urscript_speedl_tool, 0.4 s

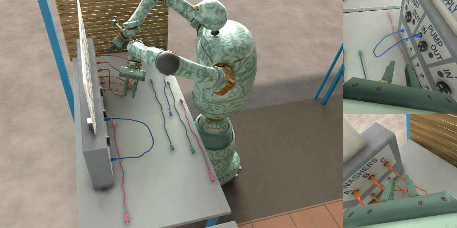R -300 921 1402, -61 76 22, 34 0 94, 29. L -167 924 1030, -16 77 -62, -97 0 26, 29. Base. Camera 1157, 2 71 70, 100 -3 0

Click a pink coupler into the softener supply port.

speedl(in_tool([-0.042, 0.021, -0.032, -0.46, -0.01, 0.54]), a=5) # right
rq_move(189) # right
speedl(in_tool([0.109, -0.082, 0.091, 0.27, 0.01, -0.34]), a=5) # left
rq_move(189) # left
set_base([0.000, 0.000, 0.000])
